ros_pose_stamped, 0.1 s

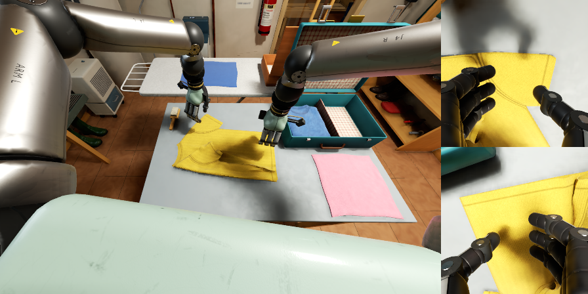R 504 -131 80, 0 0 -100, -100 9 0, 35, tips 0 -27 145, 23 26 146, 0 26 146, -23 26 146. L 595 171 80, 0 1 -100, 87 -49 0, 46, tips 0 32 145, 23 -31 147, 0 -31 147, -23 -31 147. Base. Head 8 58. Camera 124 10 577, 52 7 -85, 14 -99 0
right_pose: {position: {x: 0.5040, y: -0.1309, z: 0.0802}, orientation: {x: 0.676, y: -0.737, z: -0.002, w: 0.001}}
right_gripper: {position: 0.0348}
right_thumb: {thumb_x: 0.0000, thumb_y: -0.0268, thumb_z: 0.1446}
right_index: {index_x: 0.0230, index_y: 0.0256, index_z: 0.1464}
right_middle: {middle_x: 0.0000, middle_y: 0.0257, middle_z: 0.1464}
right_ring: {ring_x: -0.0230, ring_y: 0.0257, ring_z: 0.1463}
left_pose: {position: {x: 0.5949, y: 0.1706, z: 0.0801}, orientation: {x: -0.863, y: -0.505, z: -0.002, w: 0.002}}
left_gripper: {position: 0.0461}
left_thumb: {thumb_x: 0.0000, thumb_y: 0.0323, thumb_z: 0.1451}
left_index: {index_x: 0.0230, index_y: -0.0314, index_z: 0.1466}
left_middle: {middle_x: 0.0000, middle_y: -0.0315, middle_z: 0.1466}
left_ring: {ring_x: -0.0230, ring_y: -0.0314, ring_z: 0.1467}
base: {forward: 0.0000, left: 0.0000, turn_left: 0.000}
head: {pan: 0.140, tilt: 1.013}

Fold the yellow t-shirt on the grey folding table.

right_pose: {position: {x: 0.5192, y: -0.1359, z: 0.0694}, orientation: {x: 0.689, y: -0.725, z: 0.000, w: -0.002}}
right_gripper: {position: 0.0336}
right_thumb: {thumb_x: 0.0000, thumb_y: -0.0268, thumb_z: 0.1456}
right_index: {index_x: 0.0230, index_y: 0.0251, index_z: 0.1464}
right_middle: {middle_x: 0.0000, middle_y: 0.0254, middle_z: 0.1464}
right_ring: {ring_x: -0.0230, ring_y: 0.0254, ring_z: 0.1464}
left_pose: {position: {x: 0.6017, y: 0.1603, z: 0.0712}, orientation: {x: -0.866, y: -0.501, z: -0.001, w: 0.002}}
left_gripper: {position: 0.0428}
left_thumb: {thumb_x: 0.0000, thumb_y: 0.0283, thumb_z: 0.1451}
left_index: {index_x: 0.0230, index_y: -0.0294, index_z: 0.1466}
left_middle: {middle_x: 0.0000, middle_y: -0.0295, middle_z: 0.1466}
left_ring: {ring_x: -0.0230, ring_y: -0.0294, ring_z: 0.1467}
